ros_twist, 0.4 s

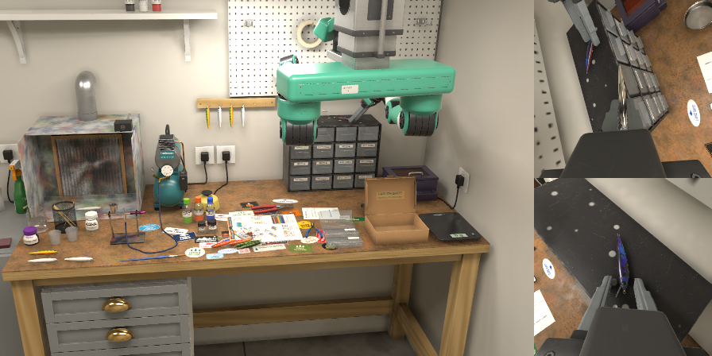R 630 -264 315, 52 36 -78, 57 -82 0, 33. L 576 -46 390, 31 -50 -81, -78 35 -52, 10. Base. Camera -1527 715 985, 89 -24 -38, -26 -97 1

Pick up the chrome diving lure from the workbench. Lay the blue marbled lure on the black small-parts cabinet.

right_twist: {linear: {x: -0.008, y: -0.006, z: 0.014}, angular: {x: 0.00, y: 0.00, z: 0.00}}
right_gripper: {position: 0.034}
left_twist: {linear: {x: 0.000, y: 0.000, z: 0.000}, angular: {x: 0.00, y: 0.00, z: 0.00}}
left_gripper: {position: 0.000}
cmd_vel: {linear: {x: 0.000, y: 0.000}, angular: {z: 0.000}}
